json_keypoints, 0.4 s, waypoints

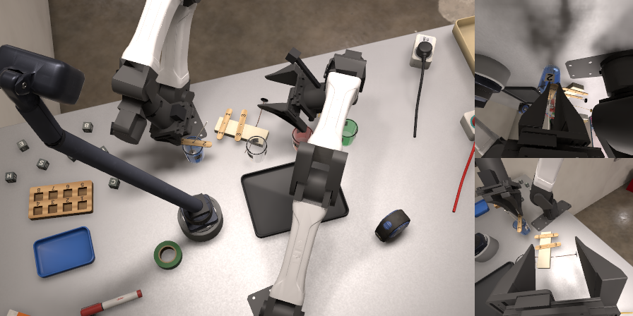R 245 178 140, -69 52 -50, 59 81 2, 75. L 17 188 66, 41 -27 -87, 52 85 -2, 14. Camera -25 -482 1280, 11 42 -90, 92 -39 -6
{"right": {"points": [328.3, 115.8, 199.9, 217.1, 139.5, 138.8, 273.2, 216.1, 140.2]}, "left": {"points": [-32.4, 220.1, 169.9, 26.1, 202.3, 65.3, 8.5, 173.3, 65.8]}}

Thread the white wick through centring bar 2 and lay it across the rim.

{"right": {"points": [328.5, 115.6, 200.0, 217.3, 139.4, 138.9, 273.4, 216.0, 140.4]}, "left": {"points": [-33.1, 221.7, 166.6, 24.7, 201.7, 62.2, 8.1, 175.4, 62.7]}}
